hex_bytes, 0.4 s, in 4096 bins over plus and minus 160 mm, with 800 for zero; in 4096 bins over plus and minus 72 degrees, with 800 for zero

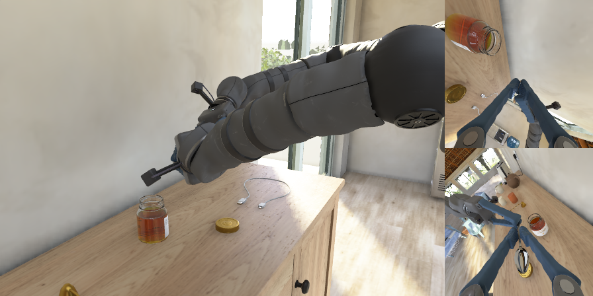R -69 258 877, -41 43 -80, -73 38 58, 4. L -96 267 827, -29 34 89, -26 -93 27, 1. Camera 445, 0 27 96, 100 0 0

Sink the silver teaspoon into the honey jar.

7F88017FD800800800BA0800800800800800800FFA
